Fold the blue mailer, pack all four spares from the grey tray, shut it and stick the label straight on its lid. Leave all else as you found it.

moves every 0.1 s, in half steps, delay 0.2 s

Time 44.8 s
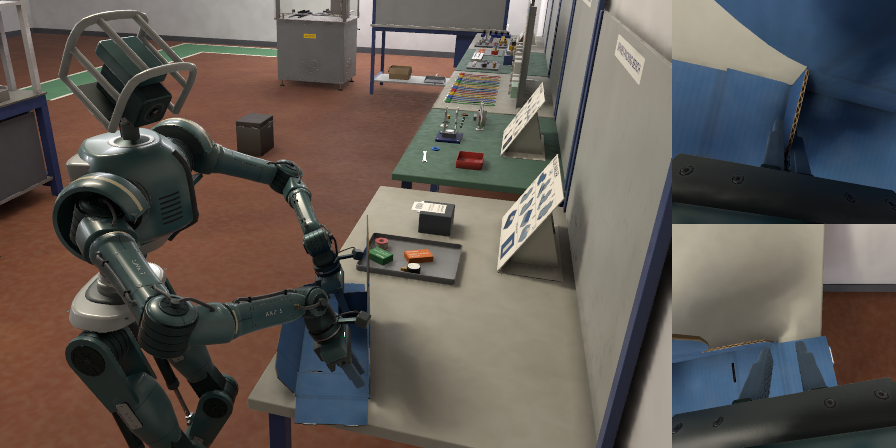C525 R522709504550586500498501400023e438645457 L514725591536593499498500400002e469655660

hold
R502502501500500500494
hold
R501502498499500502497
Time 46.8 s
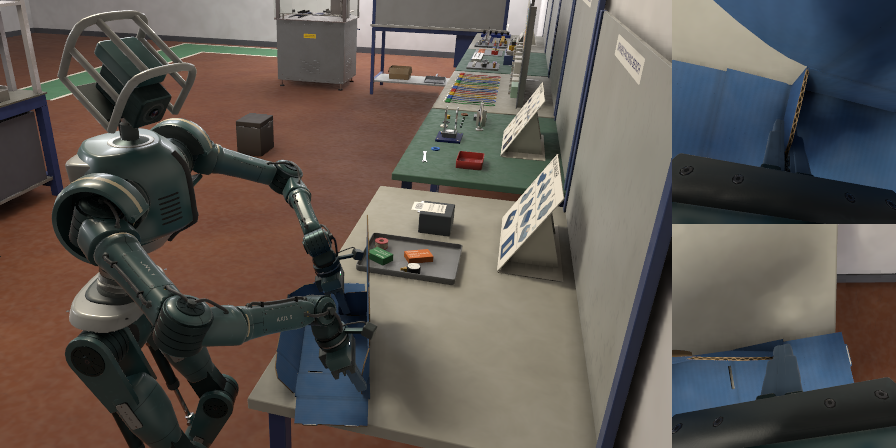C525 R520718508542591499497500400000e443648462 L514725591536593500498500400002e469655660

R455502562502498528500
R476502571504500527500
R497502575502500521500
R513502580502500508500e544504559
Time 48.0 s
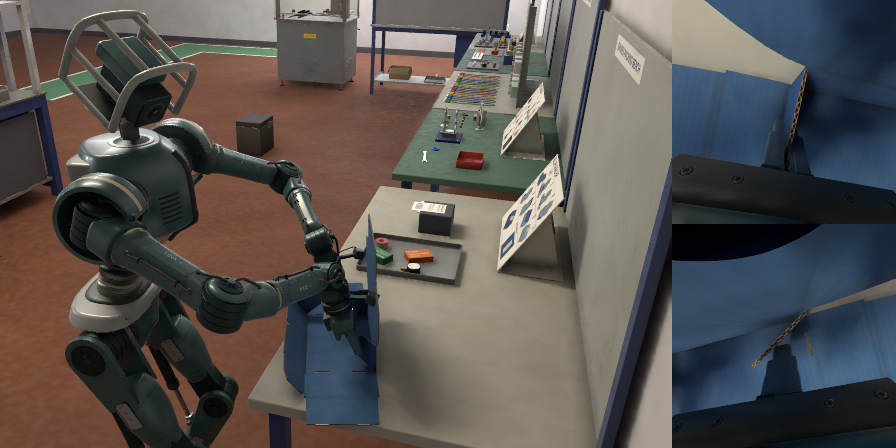C525 R521718538536593500498501400000e456650481 L515725592536593501500501400002e469655660

R454502444500500524500
R460498427501500520500
R463494416504498512500
R457492415511498502500e434480416
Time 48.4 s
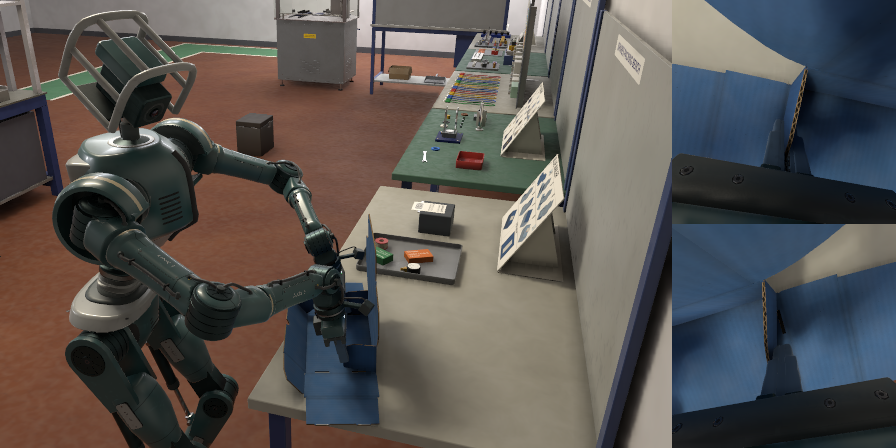C525 R511717527521598500497501400000e451648472 L515725592536593501500501400002e469655660

R449494419519498494500
R440496425524498490500
R431498438526498486500
R422498454527494485500
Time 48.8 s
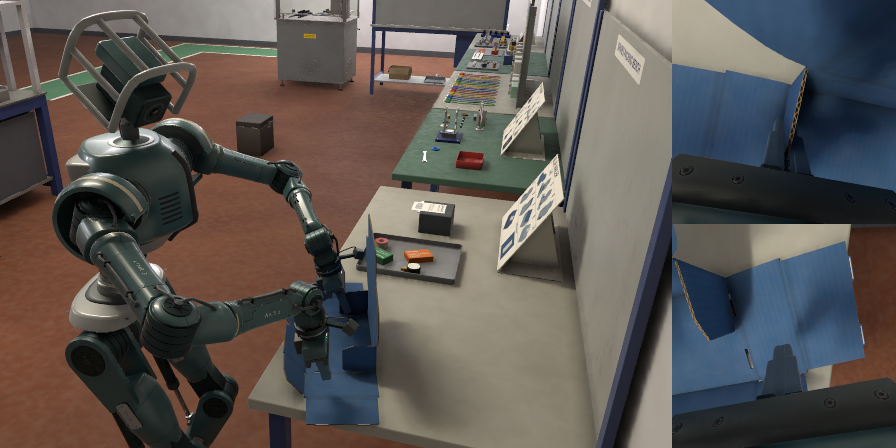C525 R500716509524596513499513401000e433645453 L515725592536593501500501400002e469655660

R415500468525492481500
R408502483523490477500
R414502494519490479500
R432502497516492484500
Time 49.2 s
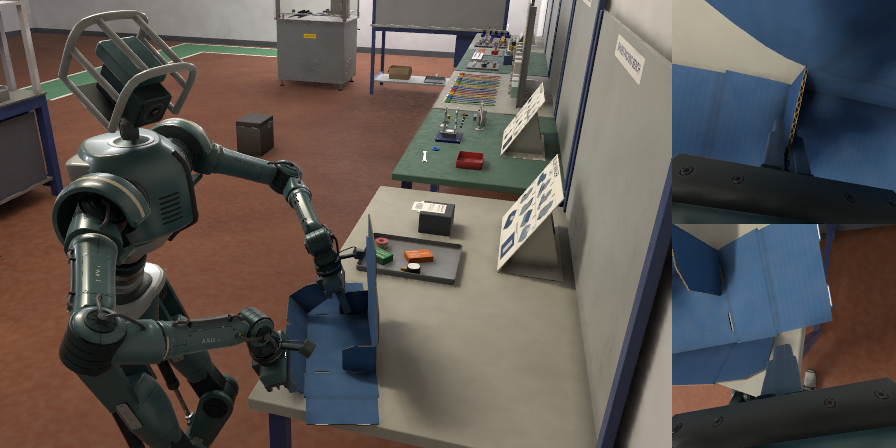C525 R481715502536588532508531405000e407640441 L515725592536593501500501400002e469655660

R460502499511494491500
R486502500505498496500
hold
hold
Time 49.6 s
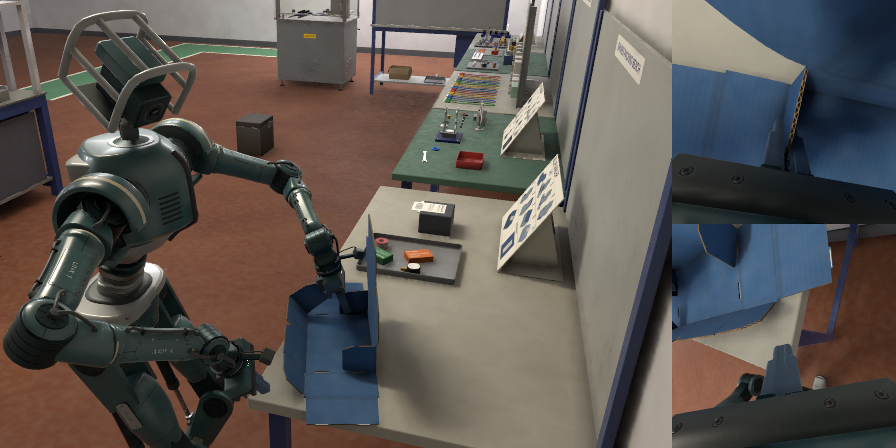C525 R471715502542581540515537408000e396636439 L515725592536593501500501400002e470655660

hold
R503502499
hold
R506504499
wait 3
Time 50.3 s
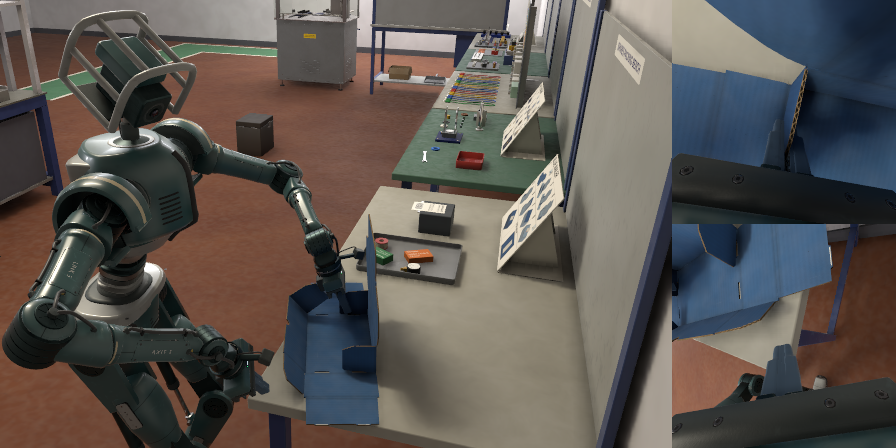C525 R471716501542582540515537408000e396636439 L515725592536593501500501400002e469655660

R511508502500498493500 L494532498
R521514505500498486500 L494534498
R530522506500496476500 L494536498
R538526509499494470500 L494538498
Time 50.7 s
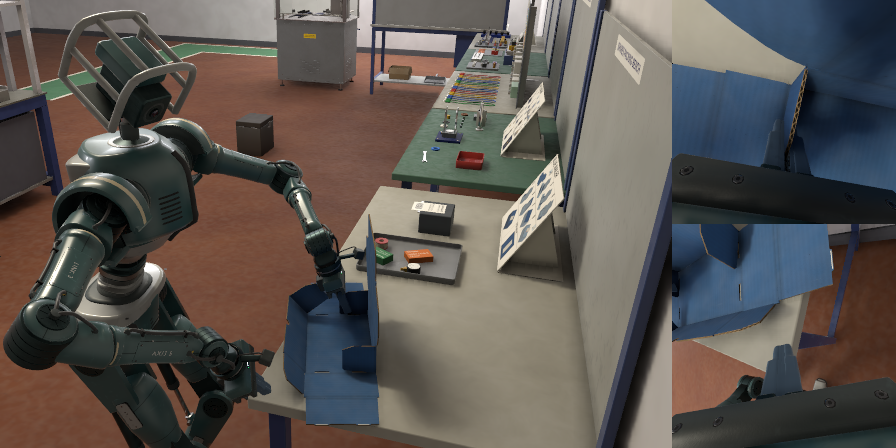C525 R473717502546579540518536409000e397637439 L515725592536593501500501400002e469655660

R531528521499494473500
R525522534502496480500
R519510547501498488500
R518500548
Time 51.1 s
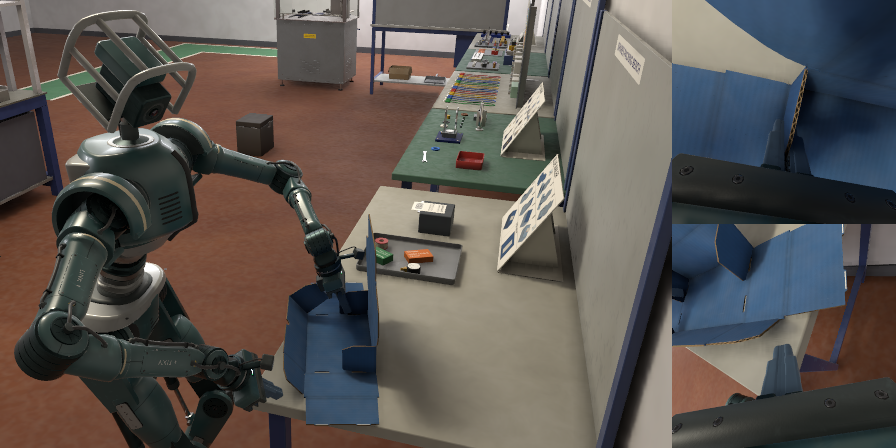C525 R479722507558569543528532410000e399645441 L515725592536593501500501400002e469655660

R529484535494502501500
R548472516492506504500e542500507
R555472508491506513500
R558478511490506525500
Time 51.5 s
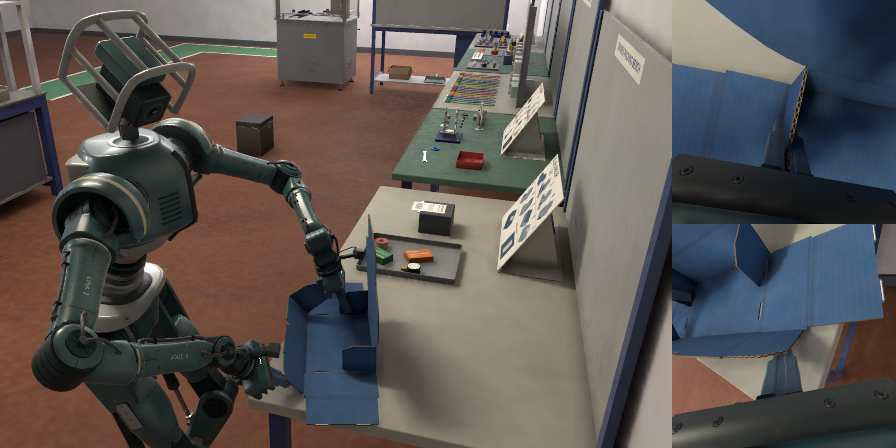C525 R485719514560570539527529408000e405650443 L515725592536593501500501400002e469655660

R555490518490506532500
R551500525492504533500
R546508529492504533500
R542512534491504535500
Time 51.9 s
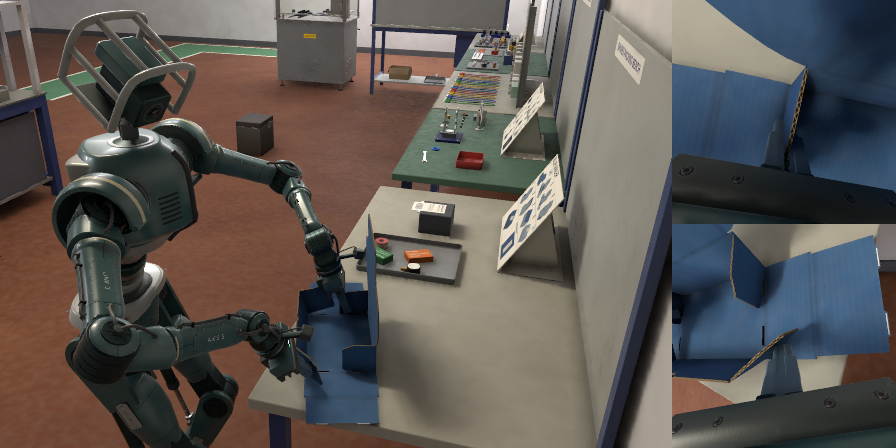C525 R496716518546583532517527405000e421649448 L515725592536593500500500400002e469655660

R536518537488502535500
R526524537489502534500
R517526536487502533500
R509528533483502532500
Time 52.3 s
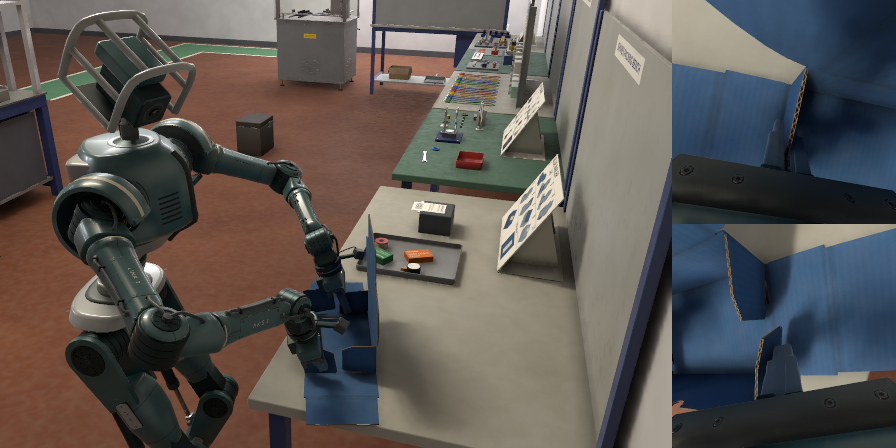C525 R502718525523594525509523403000e438651459 L515725592536593501500501400002e470655660

R500526536481502528500
R490522539479502524500
R472514544477502516500
R461508546480500508500
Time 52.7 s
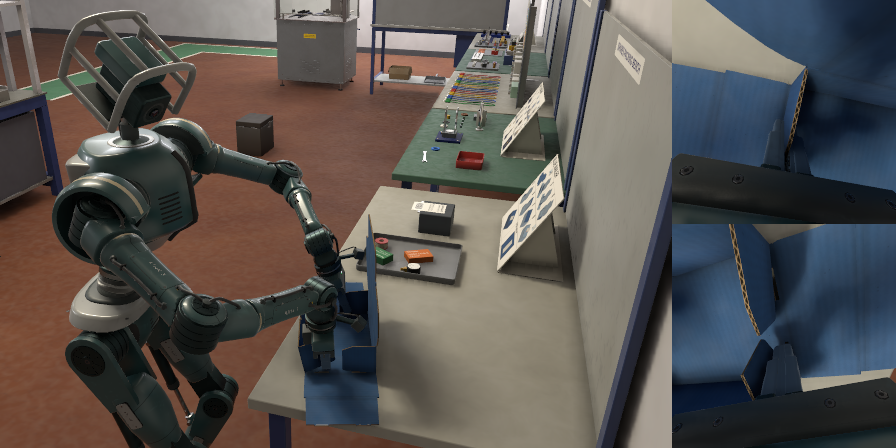C525 R502723533503599511504511401000e450652473 L515725592536593501500501400002e470655659

R461504536487500501500
R469502525494500501500
R482502512
hold
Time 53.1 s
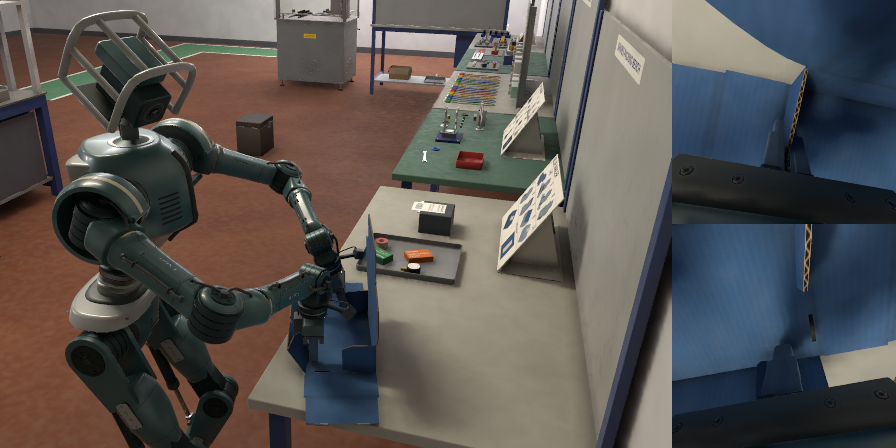C525 R494723540501600500503500400000e454653478 L515725592536593500500500400002e469655660

L493540500
R504504498
R516504491
R532504478502500501500e502490497
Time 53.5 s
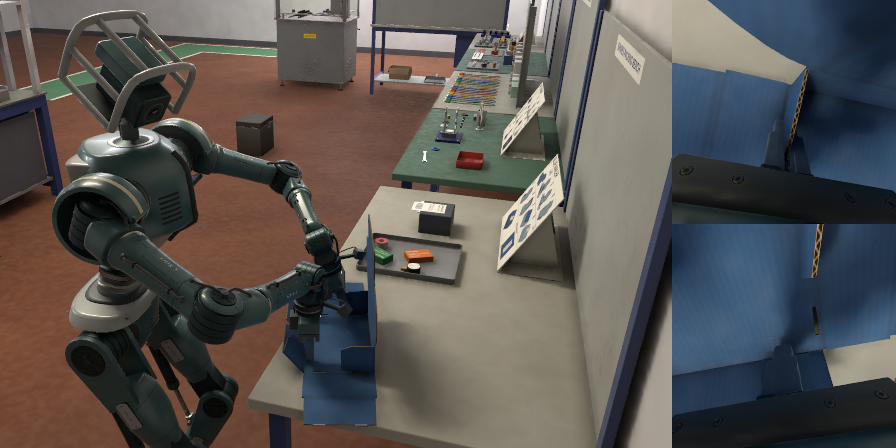C525 R493723541500600500503500400000e454653479 L515725592536593500499501400002e469655660

R548504462506500499500
R553504447508500498500
R541504433513500499500
R523502428514500500500
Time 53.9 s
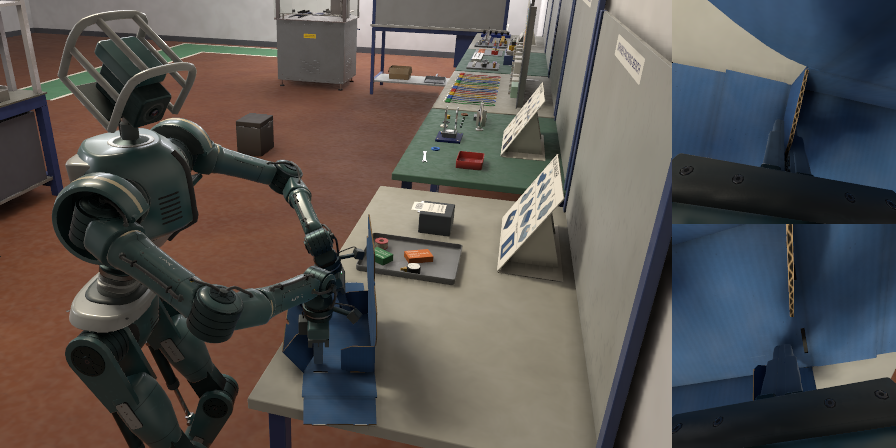C525 R501723533501600504503504400000e453652476 L515725592536593500499500400002e469655660

R510492429513500499500
R505478436508500498514
R507464454502492497500
R510456471496484495527
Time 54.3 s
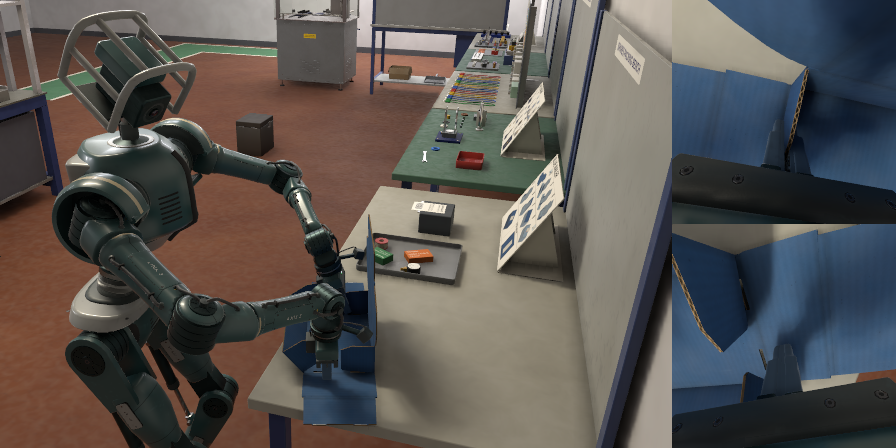C525 R503721519501599513503513401000e445650466 L515725592536593500499500400002e469655660

R504460483491476492500
R497470491491470489523e492472483
R492474494489466488500
R492472494487464487518
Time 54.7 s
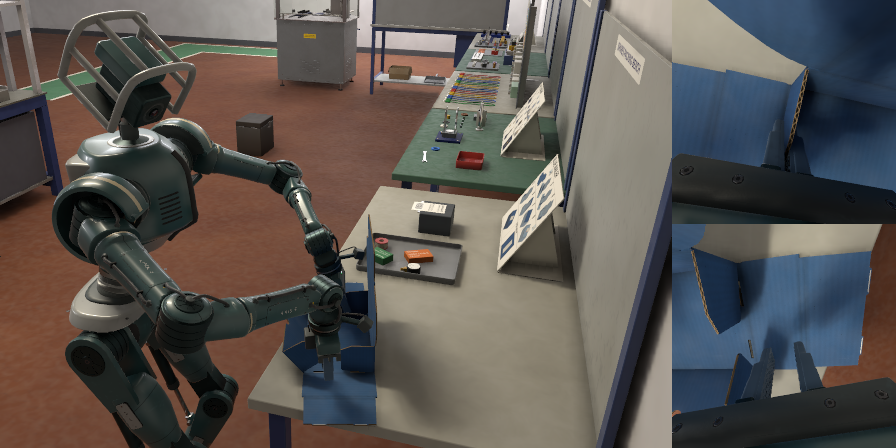C525 R503712514506599509520508402035e444645462 L515725592536593500499500400002e469655660

R489474495489466488500
R490474493490466486515
R491476496489466488500
R491476499487466487510
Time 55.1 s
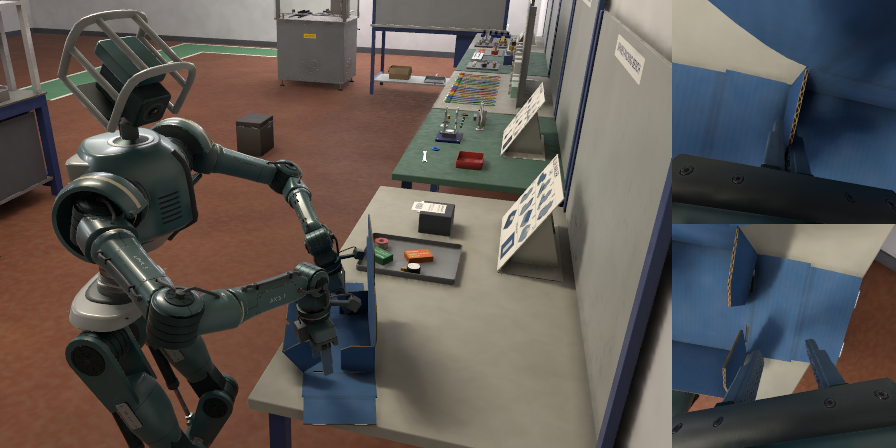C525 R500706513515599504545496411061e441641458 L515725592536593500499500400002e469655660

R490484508489468485500
R486494517487468484508
R485500521487470484500
R486500524487470484507
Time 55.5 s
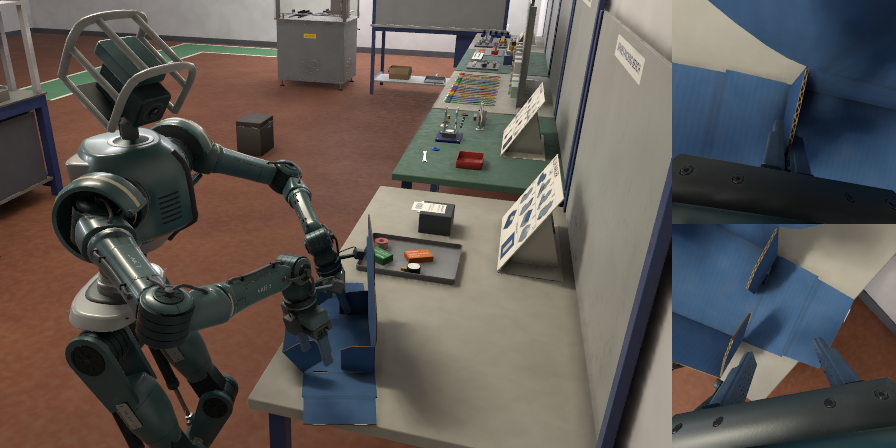C525 R497702514526596499564482426079e438639455 L515725592536593500499500400002e469655660

R486502527487468484500
R485502529485468483508
R484502528485470483500e505500503
R484502528487468484508e503500502
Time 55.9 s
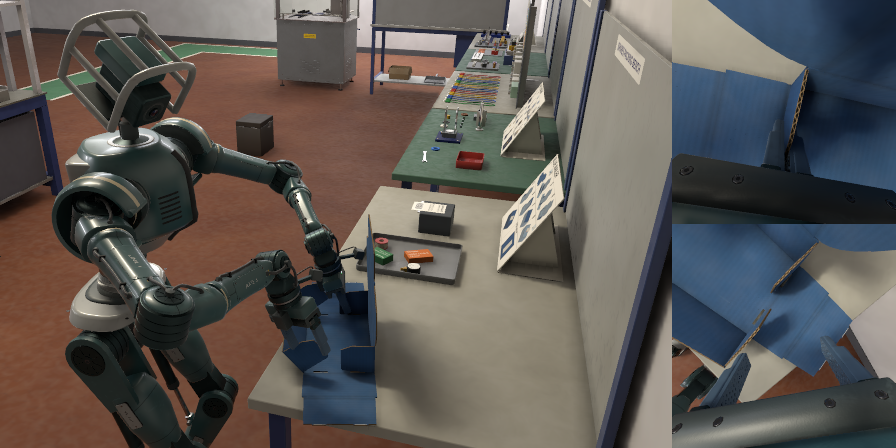C525 R494701520539592497576466445095e438640456 L515725592536593500499500400002e469655660

R486500527487468484500e503502502
R485500526487470484507e503502502
R485500526486470481500
R486502524487470484500
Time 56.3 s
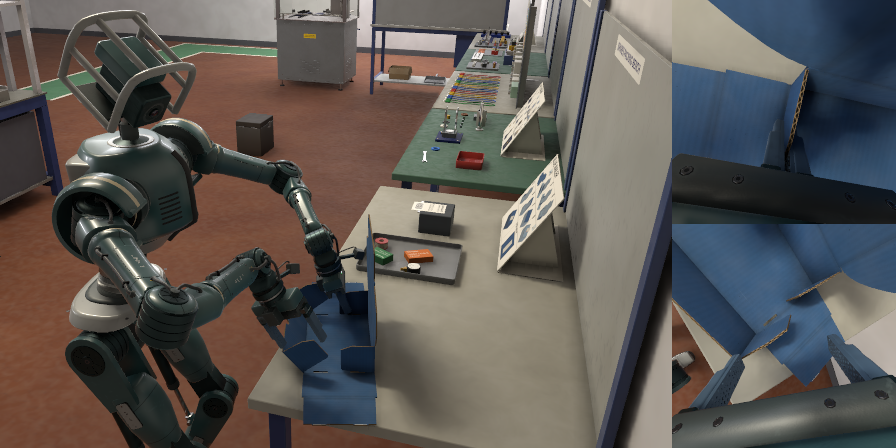C525 R489701526551586498581451468110e439640456 L515725592536593500499500400002e469655660

R488504521489474488500
R494502515492482490500
hold
R502504501500498500500
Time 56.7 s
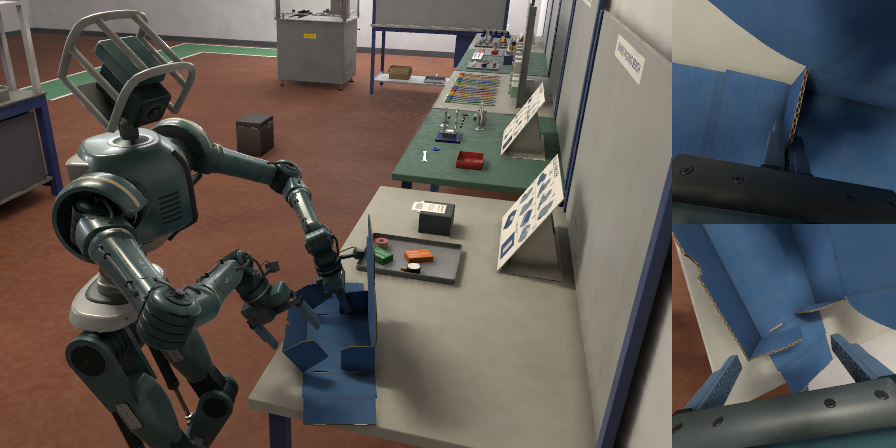C525 R486701530561580502579440487110e440641457 L515725592536593500499500400002e469655660

R503504499
hold
R504504501
R505518503
R505536506501502503500
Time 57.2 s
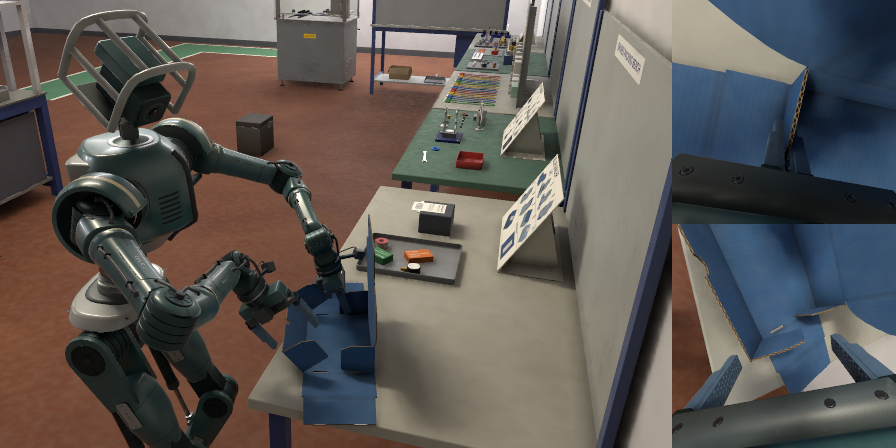C525 R486701530561579502579440488110e439641457 L515725592536593500499500400002e469655660

R506544509499502504500
R506540509
R504524505
R504510501501500503500
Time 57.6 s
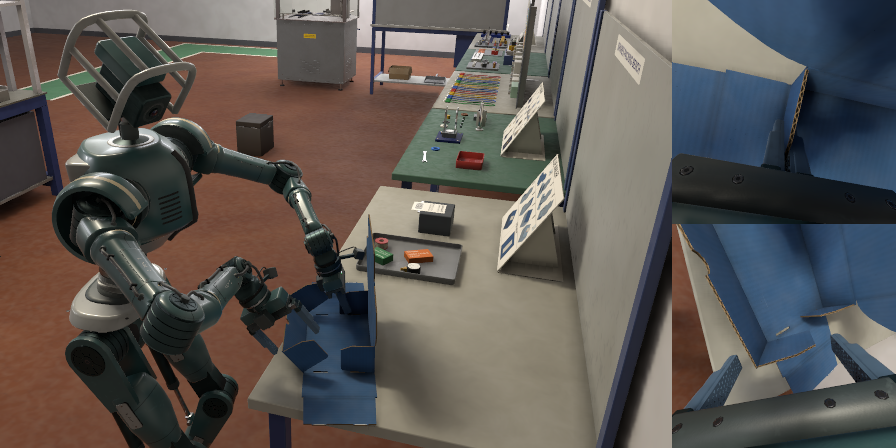C525 R486707532560580502580441487110e441646460 L515725592536593500499500400002e469655660

R516502501501500506500
R530500502499500509500
R542500499500500514500
R546500500500500522500e524474514
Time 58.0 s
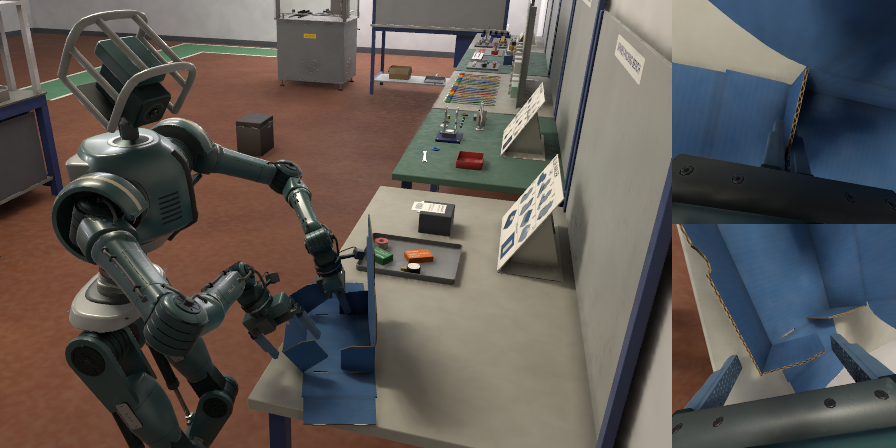C525 R488709532558582502581443487110e442645461 L515725592536593500499500400002e469655660

R548500501498500528500e531470521
R545500502499500533500e532474527
R540504501501500534500e528482526
R536504500500500532500e527486528
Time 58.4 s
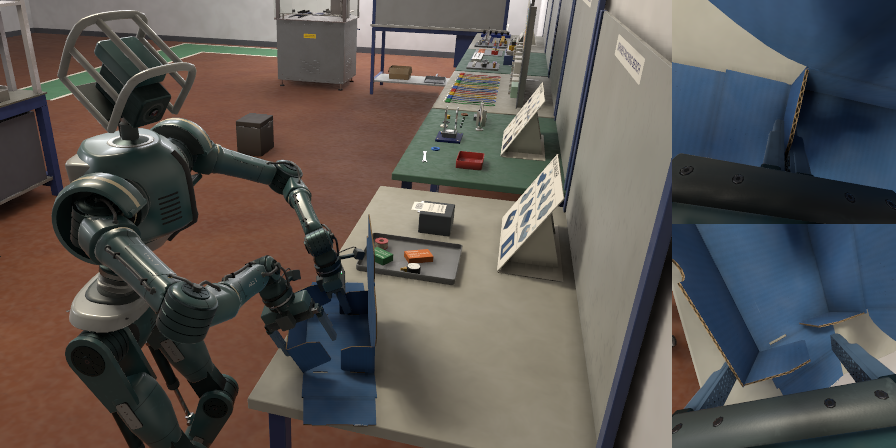C525 R497708532543590501590458488110e448640465 L515725592536593500499501400002e469655660

R529506500500500524500
R520510499499500519500
R512522501500500514500
R507530500500500510500
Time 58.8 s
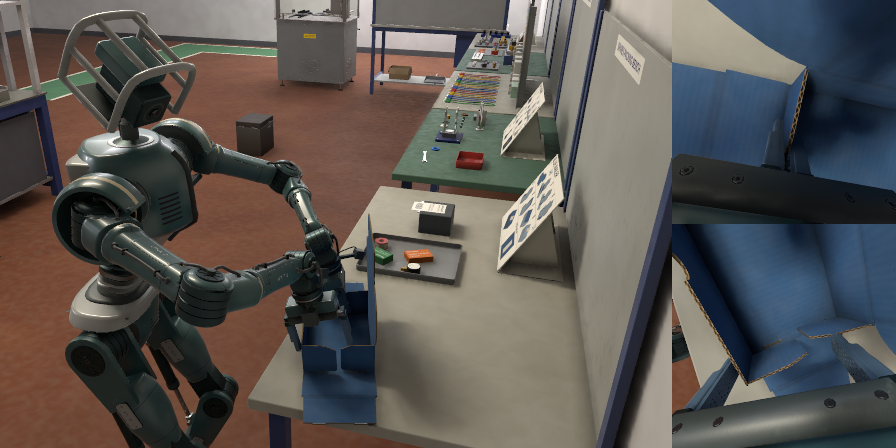C525 R503709532522597501597478488110e453638470 L515725592536593500499500400002e469655660

R504532501500500507500
R503540499
R503540499500500507500
R503540499
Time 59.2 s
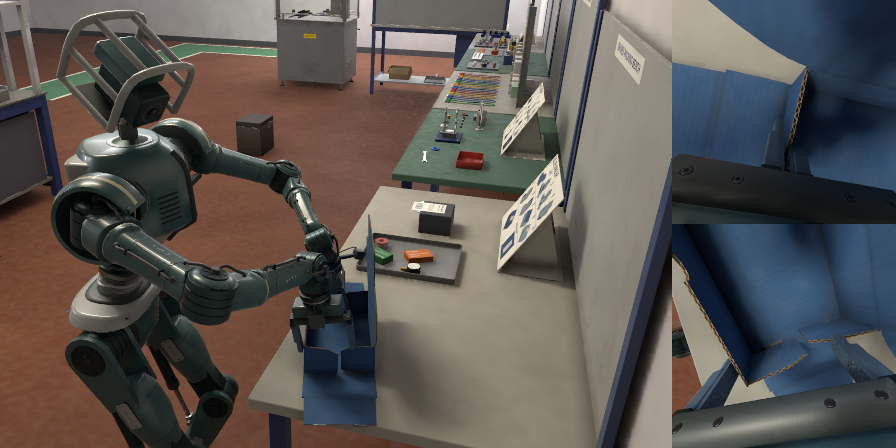C525 R503711532518598501598483488110e454639472 L515725592536593500500501400002e470655659

hold
hold
R503540499 L496534499499502504514
R503542499 L501526498498502506512
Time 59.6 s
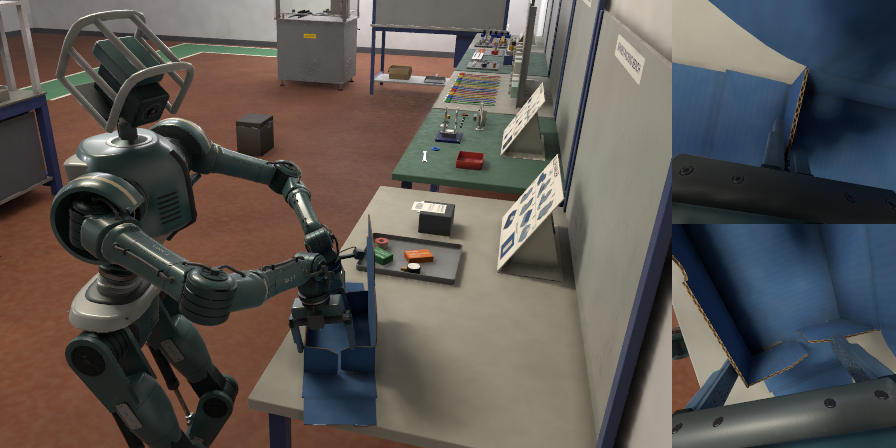C525 R503711532519598501597481488110e454639472 L515725592536593500500501400002e470655659

L508506498499502504500
L513478499
R495542497 L514442497e509466508
L510418500e511456512
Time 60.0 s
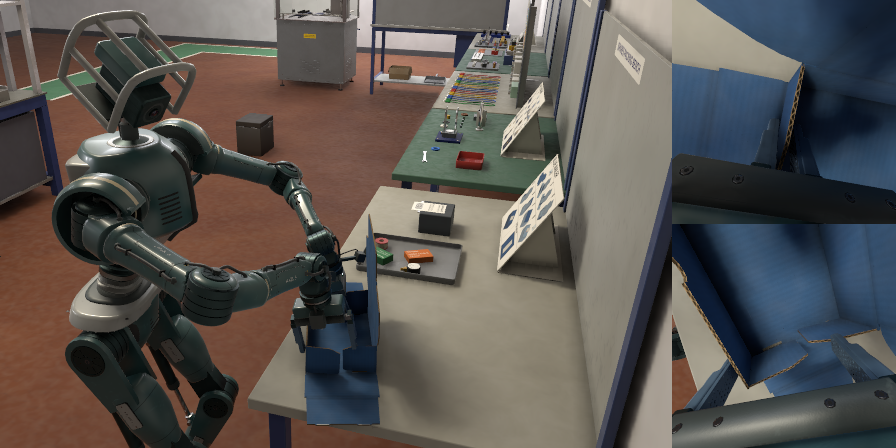C525 R504711533520598501597480489110e454639472 L515726592534594500499501400014e470655659

L503414509499500504500e508456517
L499424523500498510500e501458527
L493446549503496517500
L491474574505494525500
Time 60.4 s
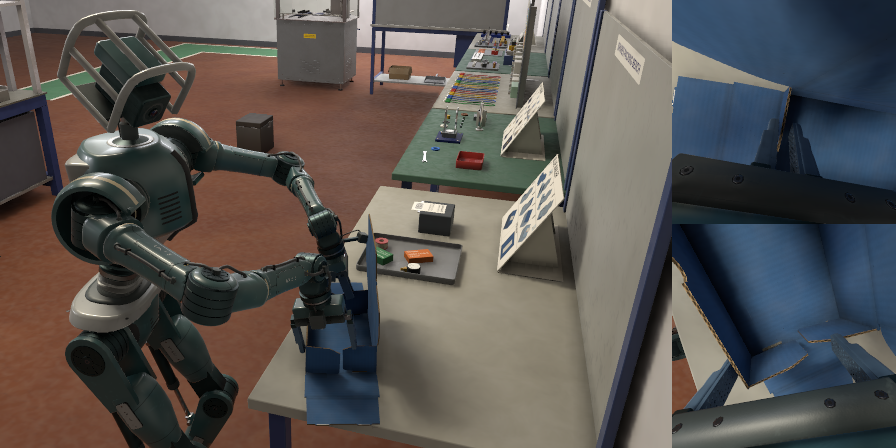C525 R504711533520598501597480489110e454639472 L516708593533595500499500400014e471645663

L492504589504496522500
L495524596504496515495
L495538599502498508500
L496544597501500503495
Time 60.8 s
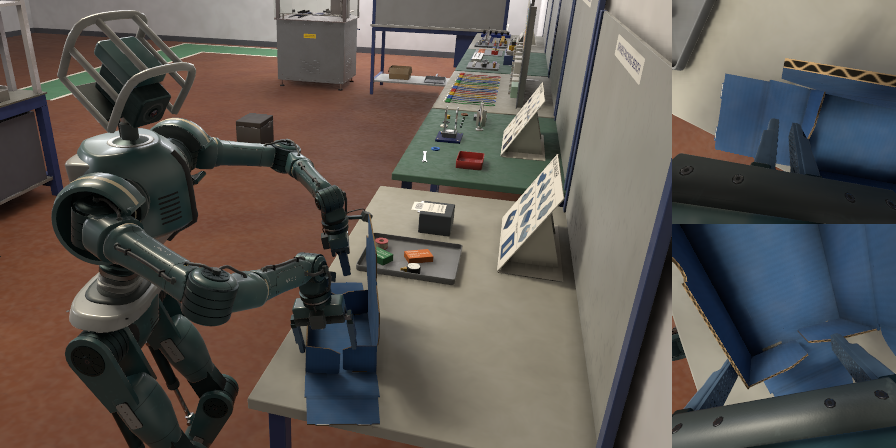C525 R504711533520598501597480489110e454639472 L513703609519598503502503400014e465642674

L498550595
L499552589e454498546
L502562572e468502529
L502570547502500501494e482512512
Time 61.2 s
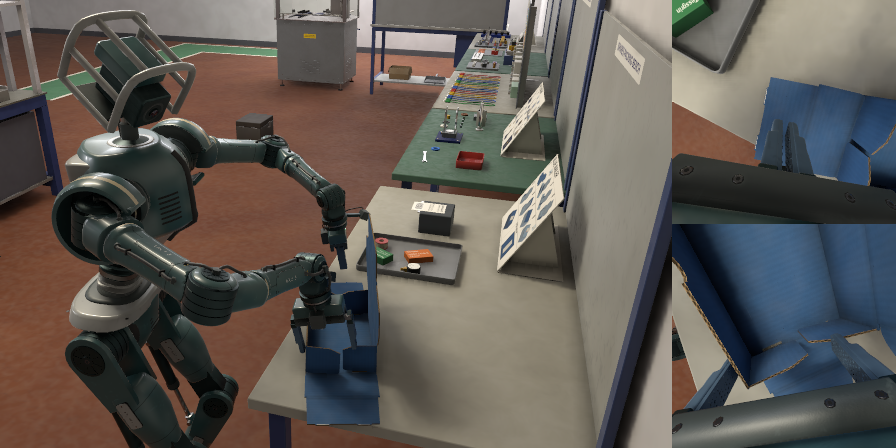C525 R504711533520598501597480489110e454639472 L511712630517598504502503400006e455643686

R493542495500502514500 L502568521
L504556505
L506536499
L505520496
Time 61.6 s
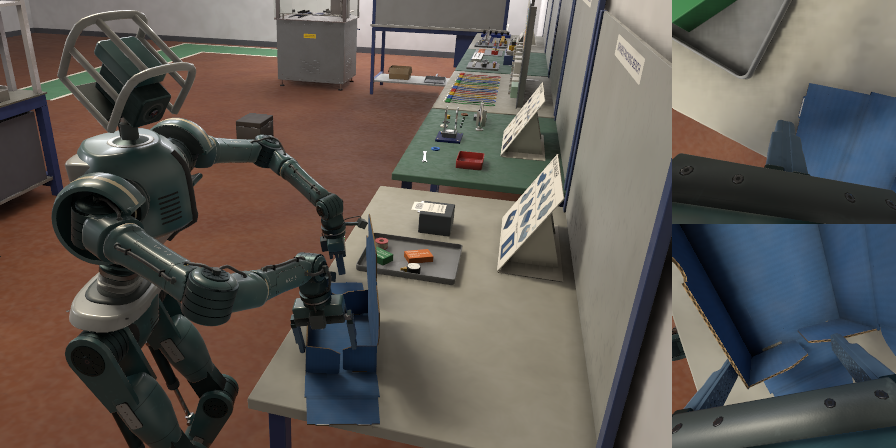C525 R504711533520598501597480489110e454639471 L511725638517598504502504400000e453646686

hold
hold
L503510495499498502500
L503508492500496500500
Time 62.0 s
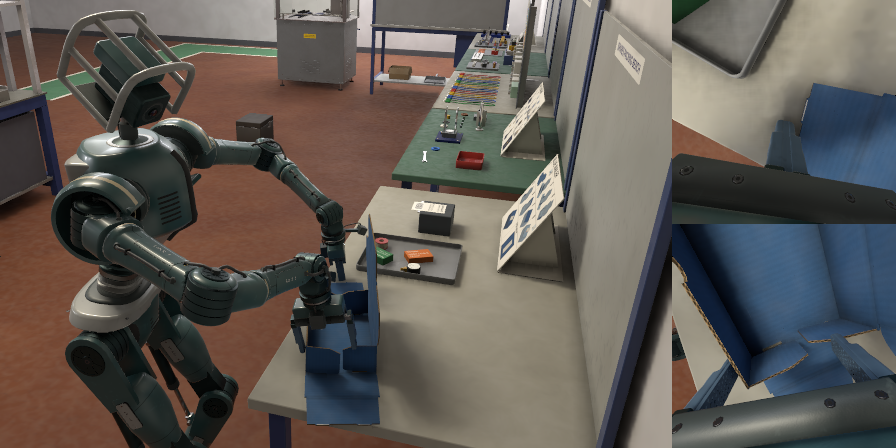C525 R504711533520598501597480489110e454639472 L511727638517598504502504400000e453647686

L502508487
L501508477
L501508474
L503508475
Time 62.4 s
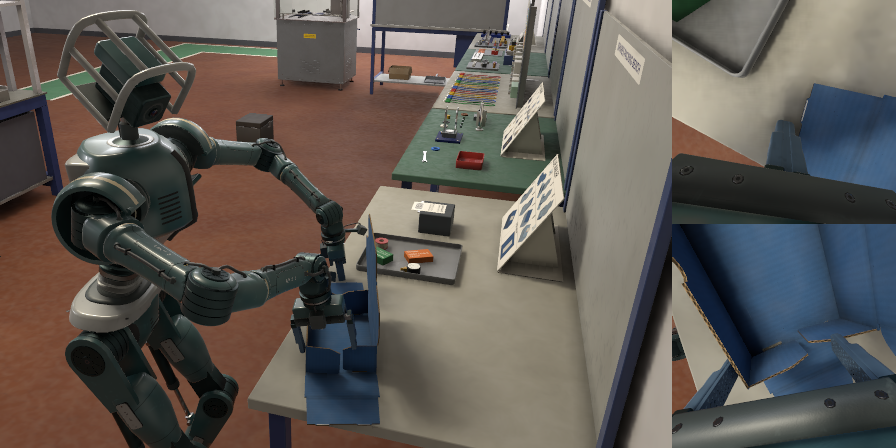C525 R504711533520598501597480489110e454639472 L511727638518598505504505400000e454647685

L502508482
hold
L502506487494500501500
L503504485492502502500
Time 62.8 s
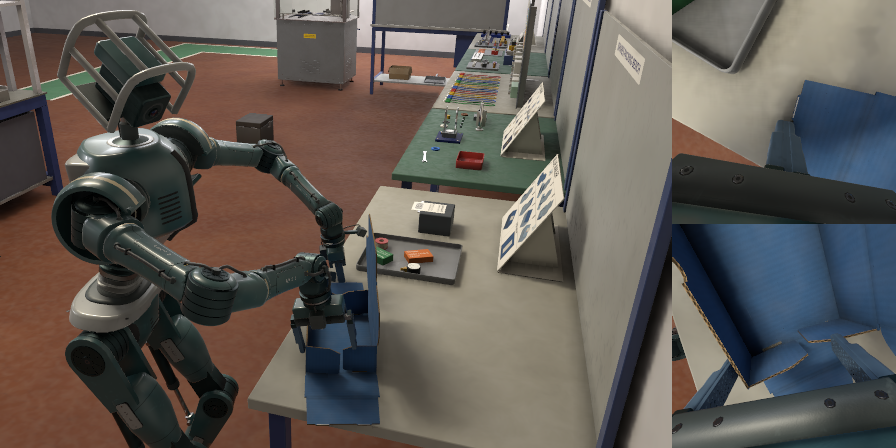C525 R504711533520598501597480489110e454639472 L511727635517598506504505400000e454648684

L503500485487502501500
L503494485484500501500
L502490482477502501500
L502488482471502500500
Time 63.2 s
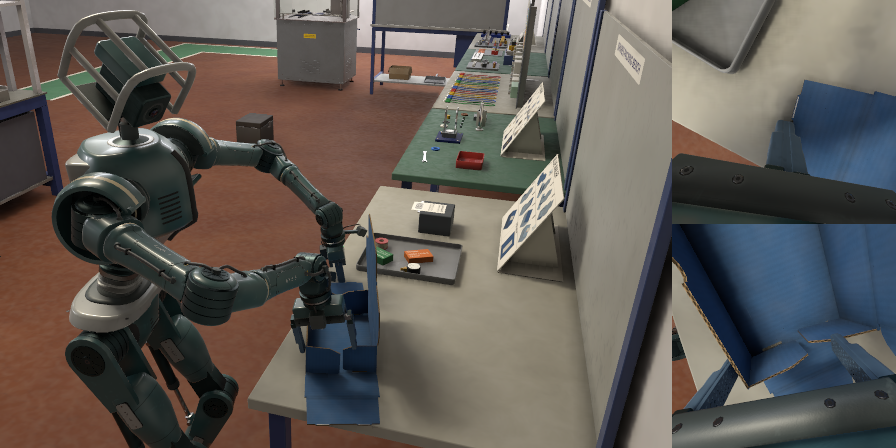C525 R504711533520598501597480489110e453639471 L511727635517598501504501400000e453647686

L504488481471502500500
L502490482477502499500
L502496482486502500500
hold
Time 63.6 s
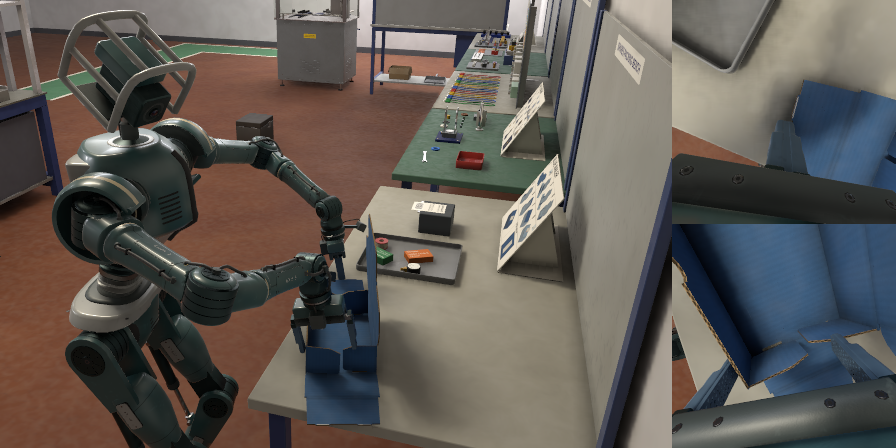C525 R504711533520598501597480489110e453639471 L510725635518597485504484401000e448646690

hold
L502498482486500500500
L502494480476502500500
L503492475466502501500
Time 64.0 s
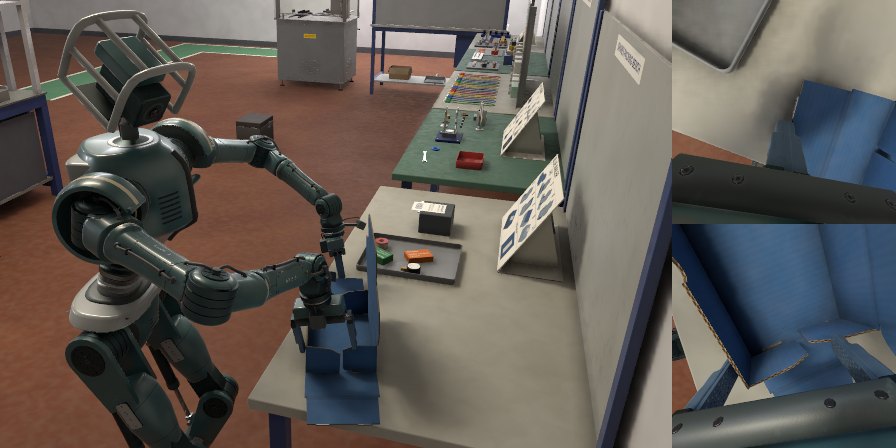C525 R504711533520598501597480489110e453639471 L510724635518597482504481402000e447646691

L502490472461502500500
L503486461462502498500
L503482446467502499500
L503484436477502501500e510504492
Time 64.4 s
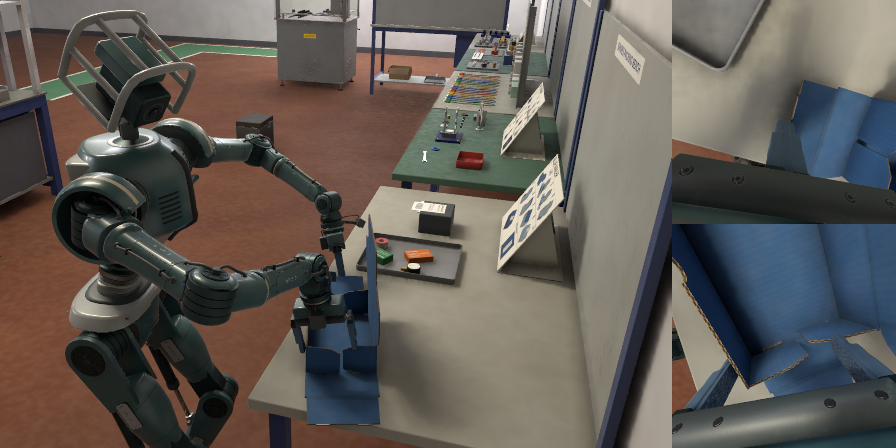C525 R504711533520598501597480489110e453639471 L511722633519590460503459409000e442645694

L505490440
L506492446503500502500
L505492447513500502514
L503480446519500501508
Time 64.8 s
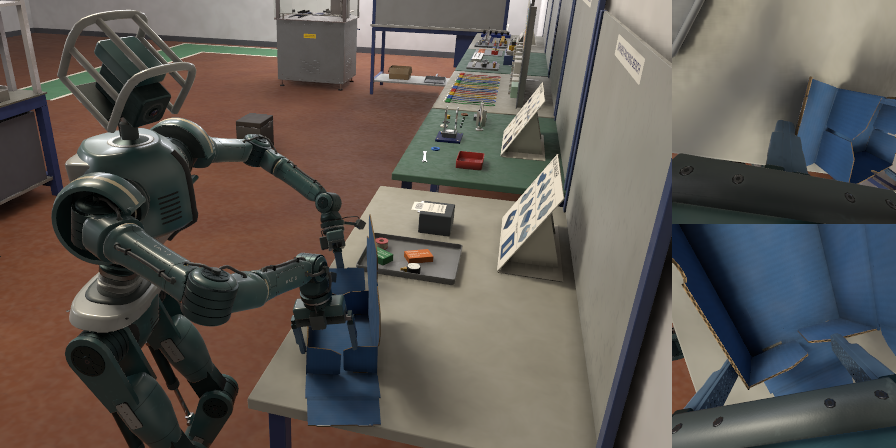C525 R505711532520598501597480488110e453639471 L511718622519584450502448414000e445646692

L502470443522500500500
L504464452525500503500
L502466458527500504528
L503474468525500503500
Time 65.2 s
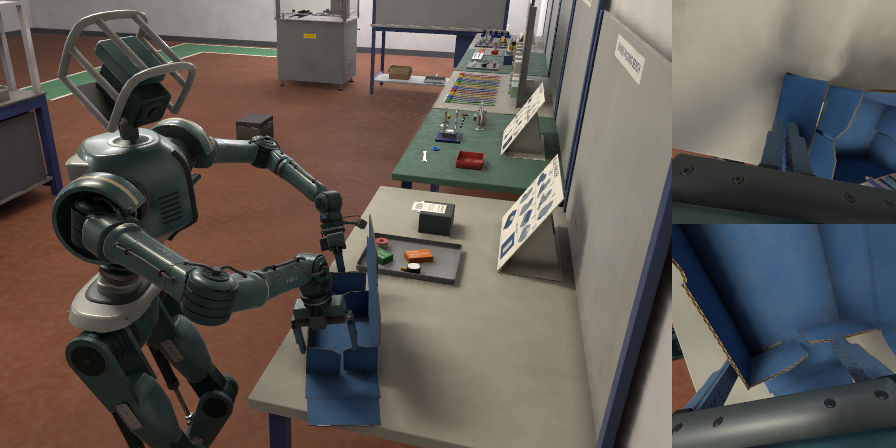C525 R505711532520598501597480488110e453639471 L511712613519591463503462408006e453645686

L501484477520500502540
R490536500 L502492482516500501534
R490528500 L501494481515500503539
R490520500 L503496478513500502500
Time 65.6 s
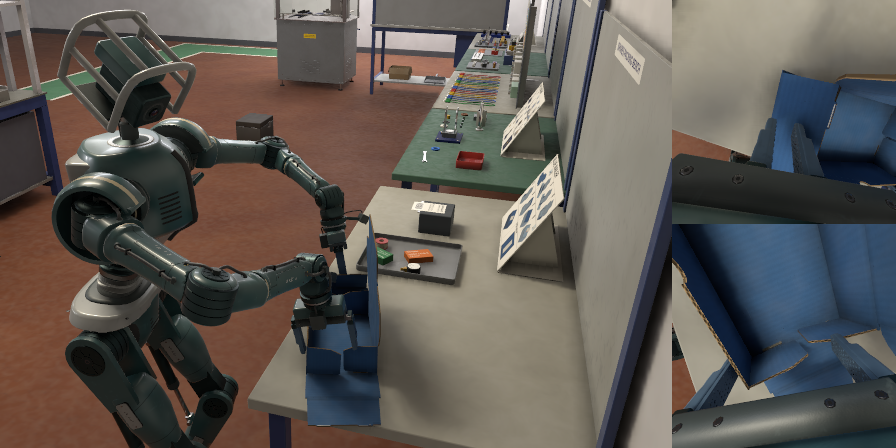C525 R505711532520598501597480488110e453639471 L511707607518596479504478403029e460643680

R492512502 L503498475509500501536
R492506502 L502502472
R492500502 L503506468498500499525
L503512468493500500500e509502487
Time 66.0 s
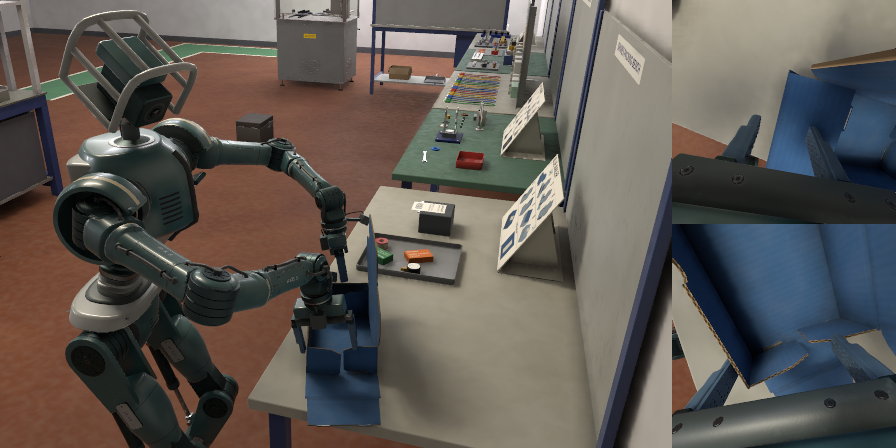C525 R505711532518598500598482488110e454639472 L512706603518597486504485401065e465643674

L504516466487500498500
L506518463483500493500
R498504499 L508520457484498489500
L511518456490496486500
